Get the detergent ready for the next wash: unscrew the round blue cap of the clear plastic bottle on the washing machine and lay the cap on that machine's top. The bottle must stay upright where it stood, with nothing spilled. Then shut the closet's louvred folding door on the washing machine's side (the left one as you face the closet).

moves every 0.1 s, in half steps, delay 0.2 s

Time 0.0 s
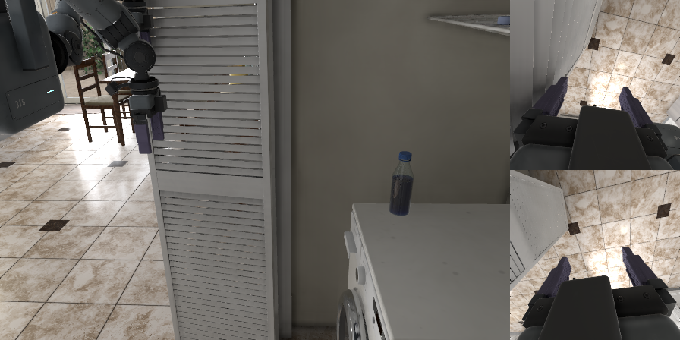C524 R431591488500600500492500400094e392472441 L409548570500600500492500400094e352475624

hold
B496500500
B487499500
B474498500
B461498500
B451497500
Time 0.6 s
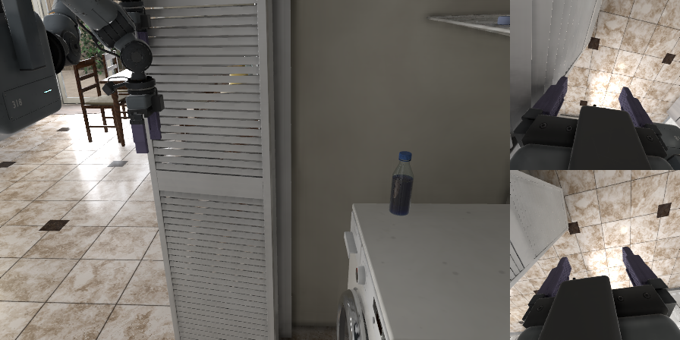C524 R426591488500600500492500400094e386472441 L404548570500600500492500400094e347475624

B443496500
B439496499
B438497499
B441497500
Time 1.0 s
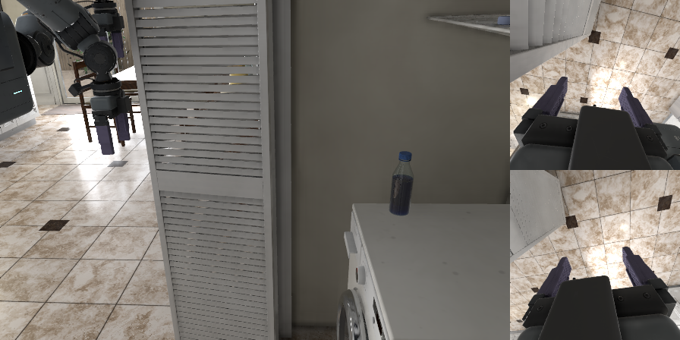C524 R401591488500600500492500400094e362472441 L380548570500600500492500400094e323475624

B446496500
B453497500
B463498500
B475499500
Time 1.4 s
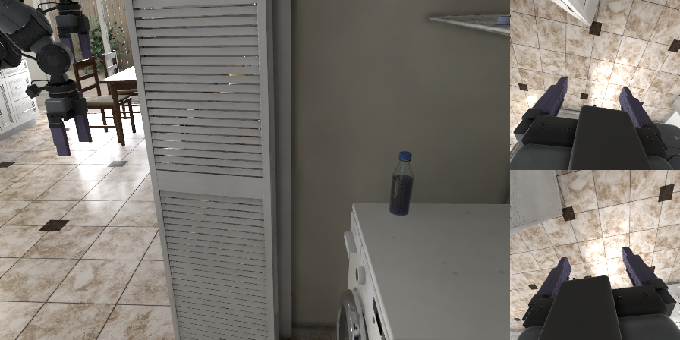C524 R377591489500600500492500400094e338472442 L355548571500600500492500400094e299475625

B488499500
hold
hold
hold
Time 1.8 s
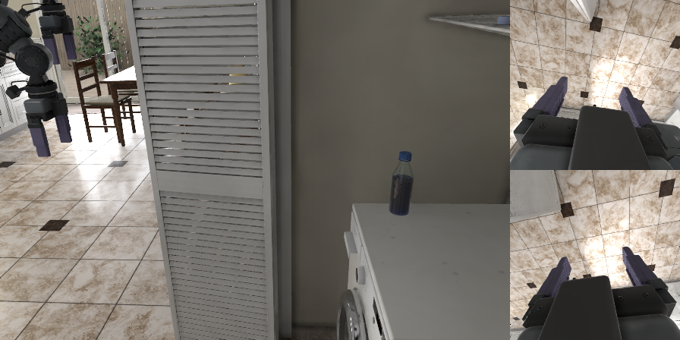C524 R370591489500600500492500400094e331472442 L348548571500600500492500400094e292475625

hold
hold
R497498505503508502500 L509494493491506495500
R491498511506516506500 L520486486480512491500
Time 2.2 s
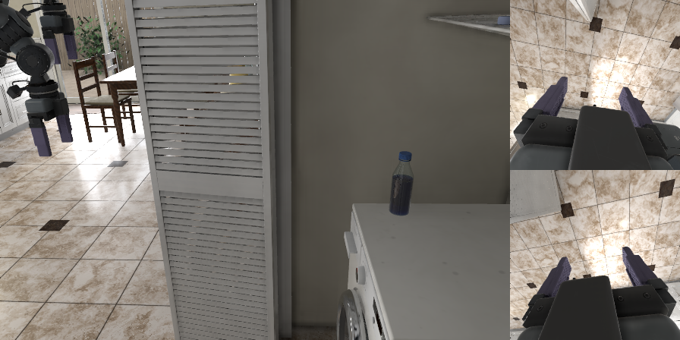C524 R370591489500600500492500400094e331472442 L349548571500600500492500400094e292475625

R486498515510526511500 L530478481470518484500
R484496519514538515500 L538472476461522479500
R481494521517548522500 L544468473454526475500
R481492524520554526500e531548423 L548464473447530471500
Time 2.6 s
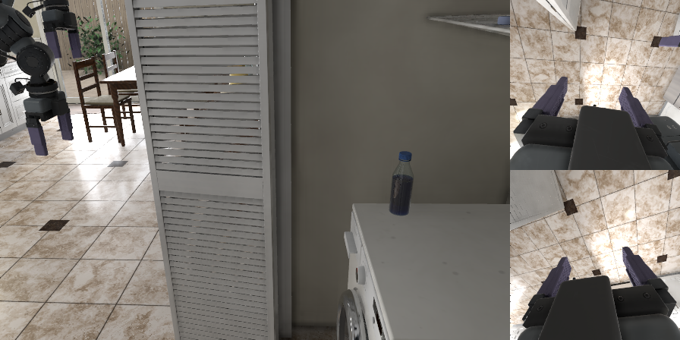C524 R367590492493599508472506404094e334474436 L355544567510597478478480404094e291486635

R486490524519558527500e530556418 L547466479447532469500
R489490523518560532500e523556425 L543472481449530468500
R494488522520560533500e516554430 L538484478454528468500
R500486523519560534500 L535496476457526467500
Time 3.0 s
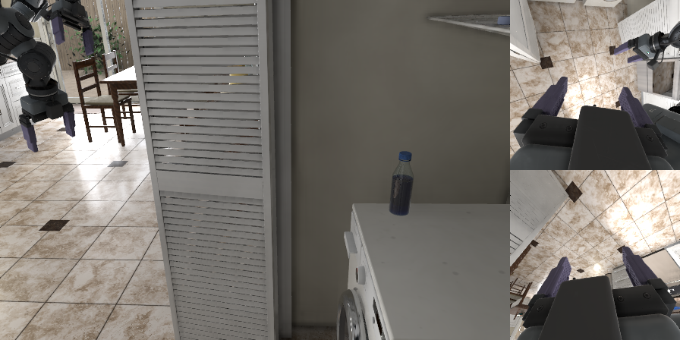C524 R364588498480594528432508427094e339485419 L365536562520577439450454426094e295514650

R505484524518558536500 L535508472459524467500
R507482523518558536500 L535520467462522466500e548654486
R514482520517558538500 L536534463466518466500
R518480520518558541500 L535542460468512467500
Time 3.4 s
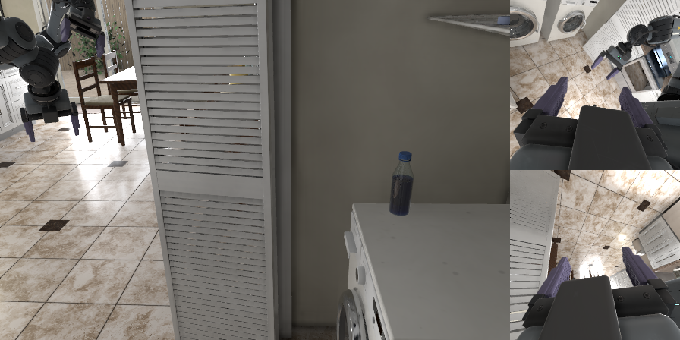C524 R365585503475582551407493465094e342498406 L373538556522548415426452454094e306549651

R523478520518556541500 L540548459469506466500
R528476519517554542500 L548552458473498463500
R534476518518554545500 L554550464477488463500
R538476518518552545500e496552472 L558546469482480464500
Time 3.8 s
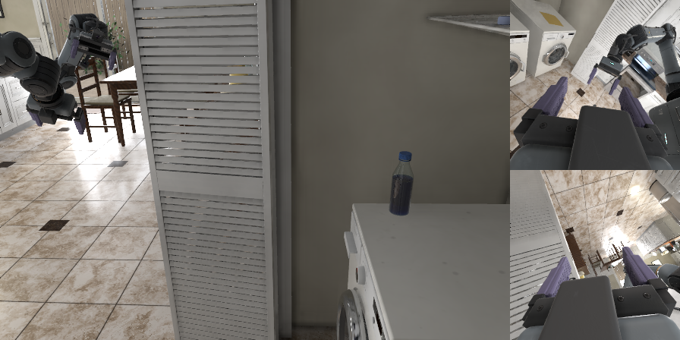C524 R370580507477567571406465503094e341511395 L382548547526521406412465468094e307575643

R541476517518550545500e495548476 L559542474484472465500
R546474516519550546500e494550475 L563536479485466466500
R551476512521550547500e496548484 L565530485489460468500
R554476511520546549500e498546487 L566524490492456470500
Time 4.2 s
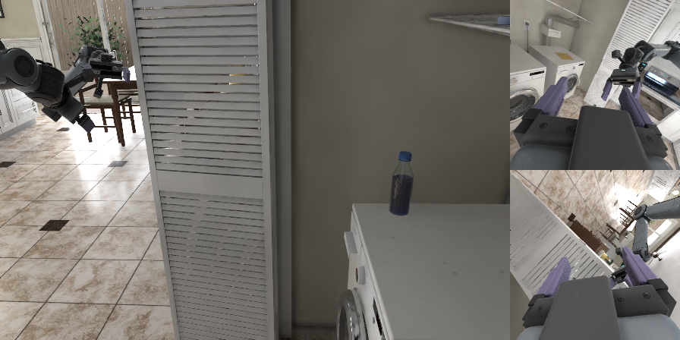C524 R379574511488550586432433529094e340523390 L395557541547499411413484454094e303594632

R558476511520546549500e501546494 L568518496495454474500
R561476510522546550500e503544499 L568510498495452476466
R565478508523544551500e503538499 L567502500498450480500
R568480507523542551500 L567500500500450484500
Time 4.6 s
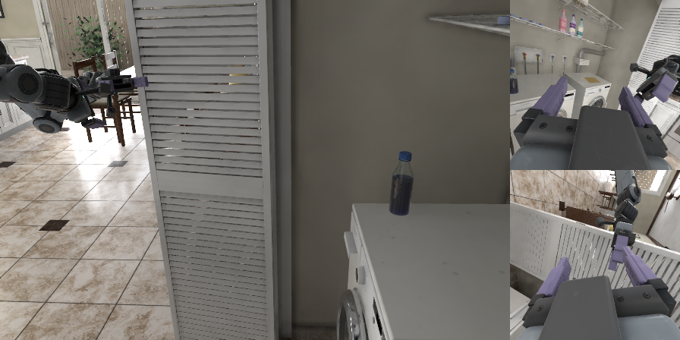C524 R392569513504534594474410534094e341532388 L410561540571483432431498428094e300609615

R571478509524540549500 L568492503502452489500
R575480507526540550500 L567484505503452495500
R578486506528540551500 L569480506504454498500
R579488505529540550500 L569476506505458503500
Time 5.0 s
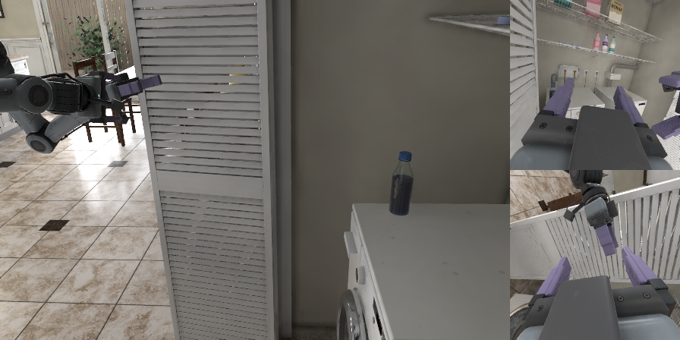C524 R407565515523522595520403517094e343540390 L425560540589477461461504408060e305619593

R580488506531538551500 L570472507506460510500
R581490504531538551500e521524531 L570468504505464515500
R583494505532538549500 L568462498505472519500
R583496505533538547500 L568458496505478524500
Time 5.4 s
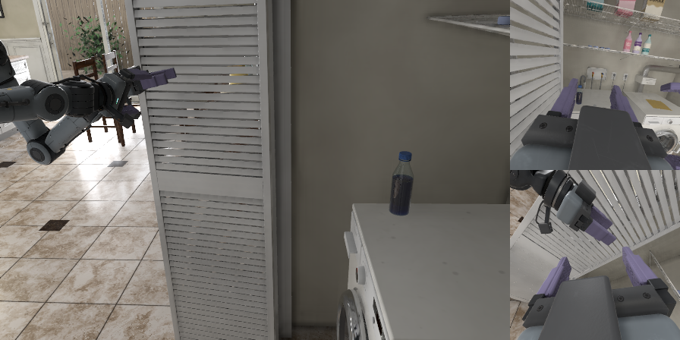C524 R425562516543514589556418485094e347547395 L440555541598484488489506401060e319618572

R582500507535536546500 L568458491503486527500
R583500505536538545500 L565454485501494531500
R583506505538538546500 L559452483499500534500
R582506507539538544500e524524558 L553452480497506537500
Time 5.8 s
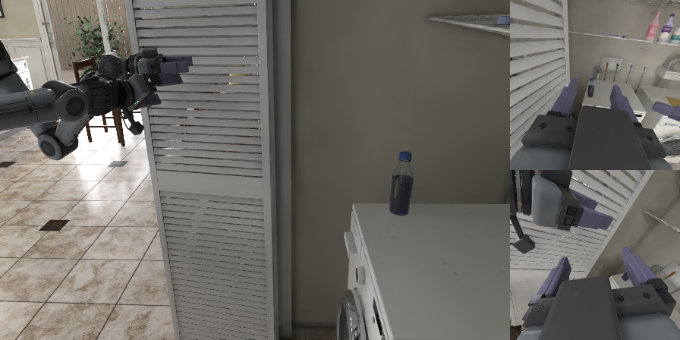C524 R444562517563511577571451449094e351555405 L454547538600504498498508400060e339606559

R574508504536536537500e522518557 L545458482496510535500
R561506503530532532500 L531462486494512529500
R543508502524524523500 L519474491495510525500
R528506503516516516500 L512482491495508516500
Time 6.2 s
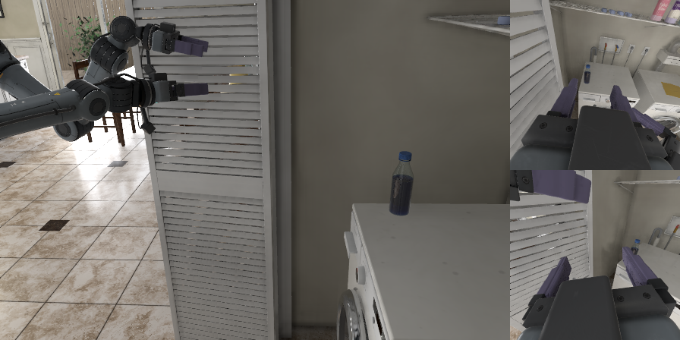C524 R460563518578512561563489423094e356559417 L464537534595529491490503401060e356589552

R515504502508510510500 L506490494498506508500
hold
hold
hold
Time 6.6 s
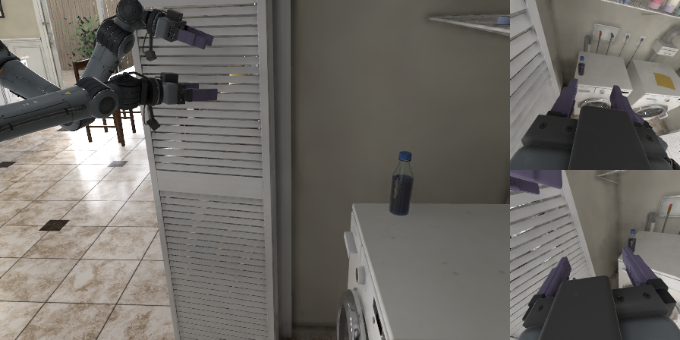C524 R464564518582514556556501417094e357561421 L466535533592536486485500401060e359583549

hold
R500504500 L502504501
R500512500e501510498 L500512500e500512500
R500520500e501520498 L500522500e500522500
R498528499e500528500 L500528500e500528500
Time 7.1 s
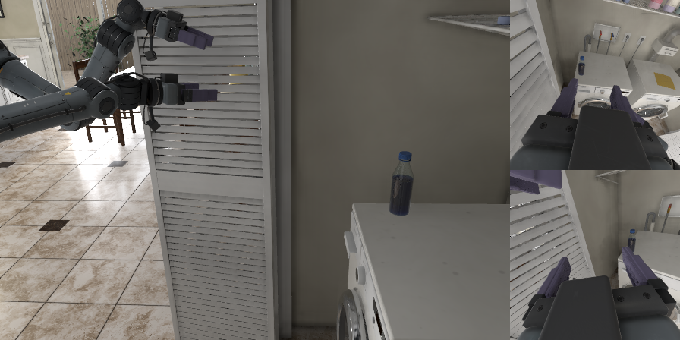C524 R464565518582514556556500417094e357562421 L466536533592536486485500401060e358584549

R500532500e500534500 L500532500e500534500
R500542500e500542500 L500542500e500542500
R500548500e500546500 L500550500e497548501
R500554500e497548501 L500554500e494550499
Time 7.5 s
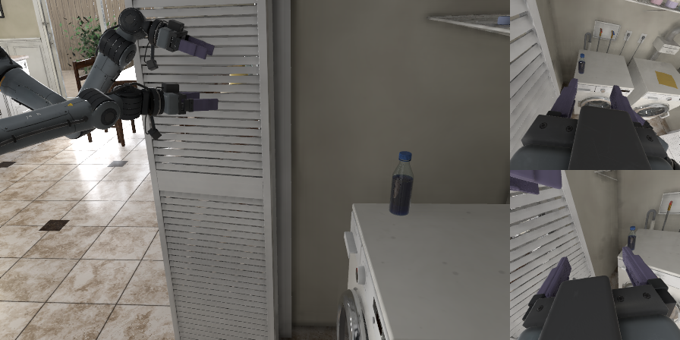C524 R464573518582514556556500417094e357570421 L466544533592536486485500401060e358592549

R500548500e499544502 L500548500e497546498
R499542502e500542500 L500540500e500540500
R500538500e500540500 L500536500e502538501
R500540500e500540500 L500538500e500540500
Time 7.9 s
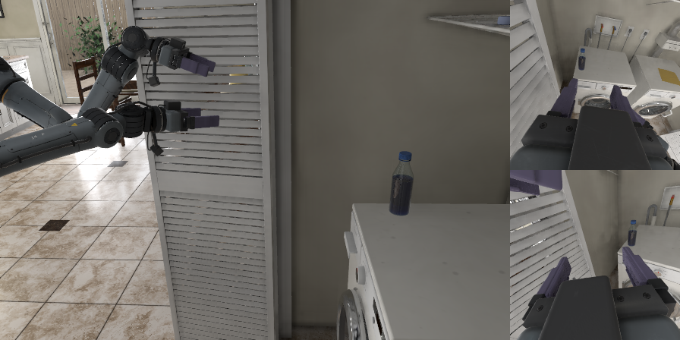C524 R464584518582514556556500417094e357579421 L466555533592536486485500401060e358602549

R500542500e500542500 L500542500e500542500
R500544500e500544500 L500544500e500542500
R500540500e500542500 L500540500e500540500
R500538500e500538500 L500536500e500538500
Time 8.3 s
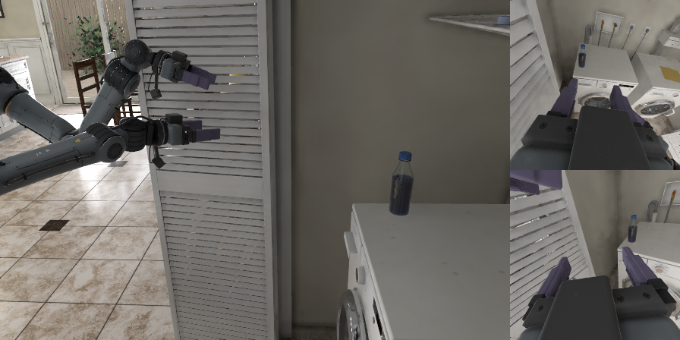C524 R464593518582514556556500417094e357589421 L466564533592536486485500401060e358611549

R500538500e500536500 L500536500e500538500
R500538500e500538500 L500538500e500538500
R500536500e500538500 L500538500e500538500
R500536500e500538500 L500536500e500538500
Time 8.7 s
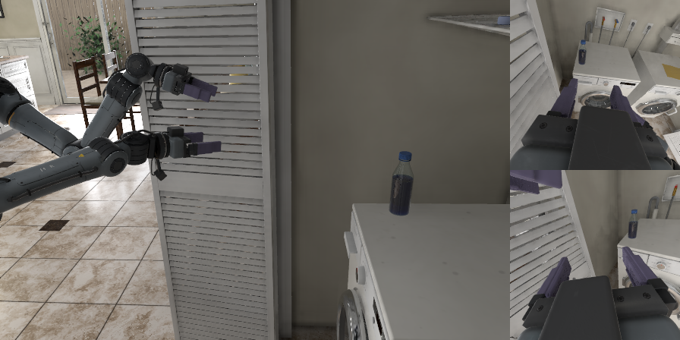C524 R464601518582514556556500417094e357597421 L466572533592536486485500401060e358620549

R500538500e500538500 L500536500e500538500
R500538500e501538498 L500538500e500538500
R500540500e500540500 L500540500e500540500
R500538500e500540500 L500540500e500540500
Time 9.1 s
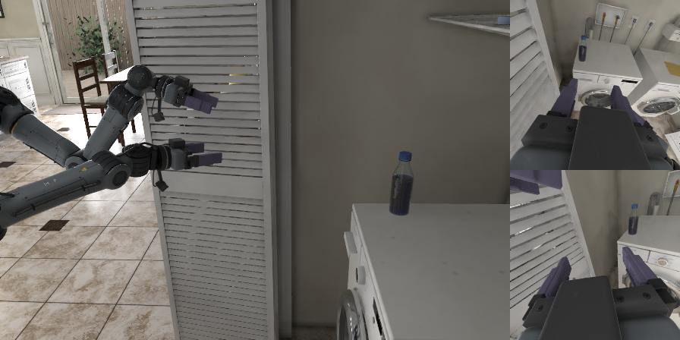C524 R464610518582514556556500417094e357606421 L466581533592536486485500401060e358628549

R500540500e500540500 L500540500e500540500
R500542500e500540500 L500540500e500540500
R500542500e500540500 L500540500e500540500
R500540500e500540500 L500540500e500540500
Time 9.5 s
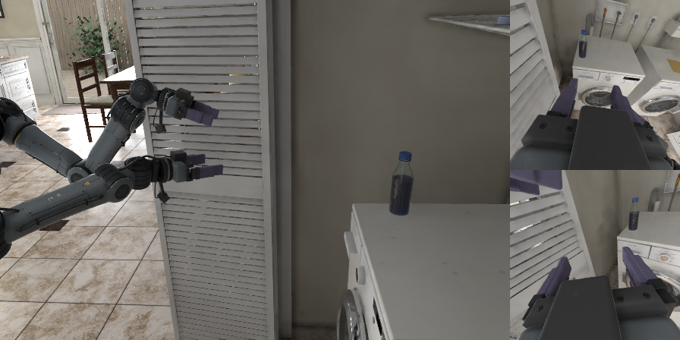C524 R464619518582514556556500417094e357615421 L466589533592536486485500401060e358637549

R500540500e500540500 L500540500e500540500
R500536500e500538500 L500538500e500538500
R500536500e500538500 L500536500e500538500
R500538500e500538500 L500538500e500538500
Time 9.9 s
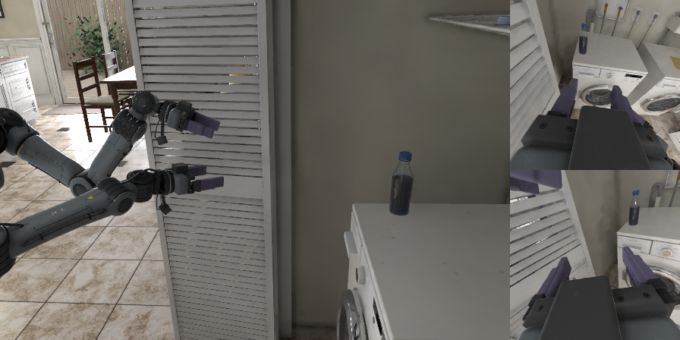C524 R464627518582514556556500417094e357623421 L466598533592536486485500401060e358646549

R500540500e500538500 L500538500e500538500
R500538500e500538500 L500538500e500538500
R500532500e501536498 L500532500e502536501
R500526500e501532498 L500526500e506530501
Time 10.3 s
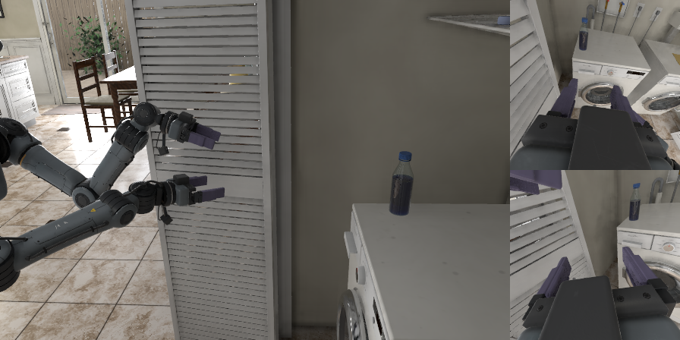C524 R464636518582514556556500417094e357632421 L466607533592536486485500401060e358654549

R500516500e501522498 L500518500e504520500
R500508500 L500510500e502510501
hold
hold
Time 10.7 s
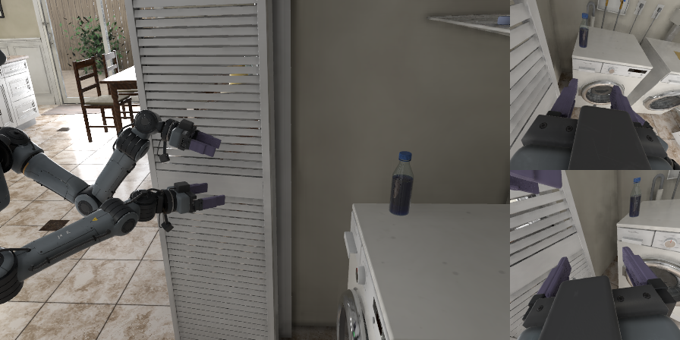C524 R464640518582514556556500417094e357637421 L466610533592536486485500401060e359659549

B501500500
B505500500
B512499501
B520499502
B528498503
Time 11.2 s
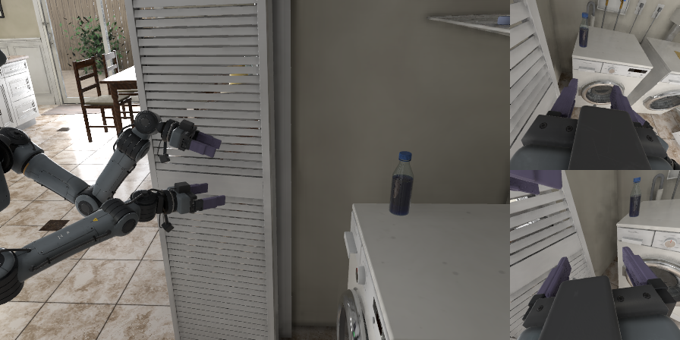C524 R465640518582514556556500417094e360637421 L467611533592536486485500401060e361659549

B536498503
B543497504
B549497505
B555497505
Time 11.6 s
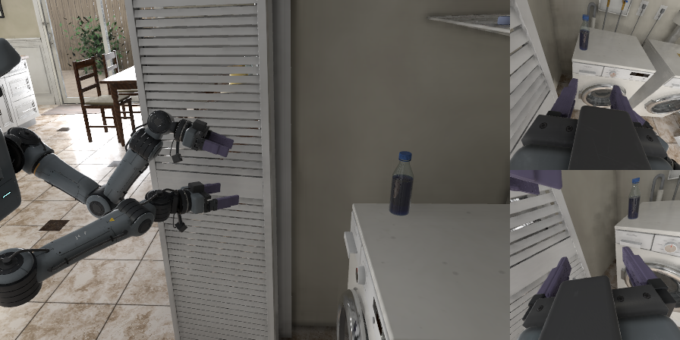C524 R478640518581514557557500418094e375637420 L480611533592536487486500401060e376659548

B560497505
B563496506
B566496506
B568496506
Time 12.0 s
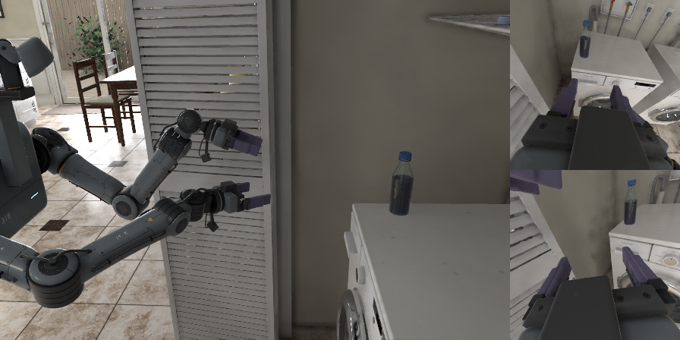C524 R503640518580514558558500419094e403637418 L505611533593536489488500401060e401659546

B570497507
B570498507
B568498506
B566497506
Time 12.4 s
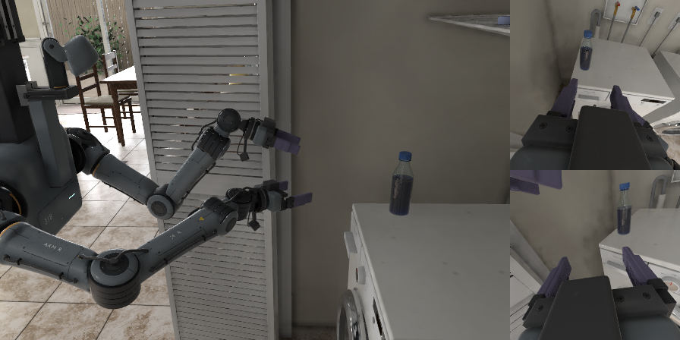C524 R533640518579514560560500420094e435637417 L535611533593536490490500401060e430659545

B563496506
B559496506
B554497505
B549497504
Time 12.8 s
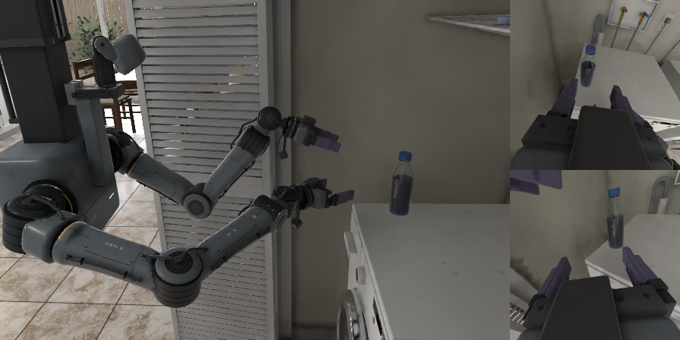C524 R562640519578514561562500421094e464637416 L563611535593536492491500400060e457659544

B543498504
B535498503
B527498502
B520499502
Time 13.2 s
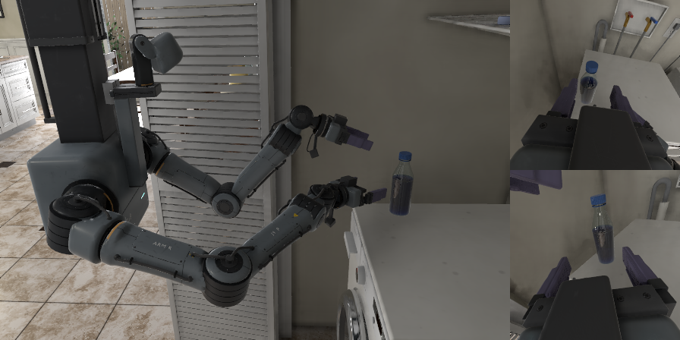C524 R582640520577514562563500422094e485637416 L583610536593536493493500400060e476659543

B512499502
hold
hold
hold
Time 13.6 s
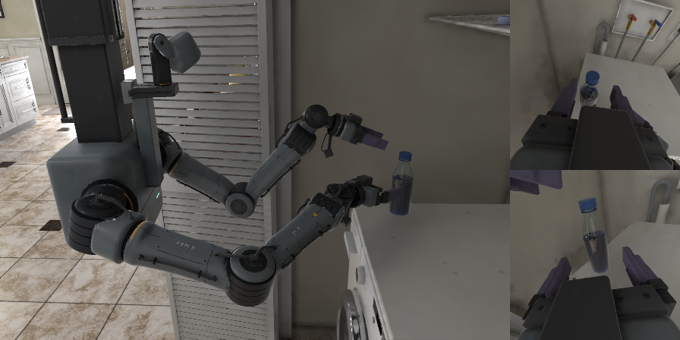C524 R590640521577514563563500422094e491637416 L591610536593536494493500400060e482659543

hold
hold
hold
hold
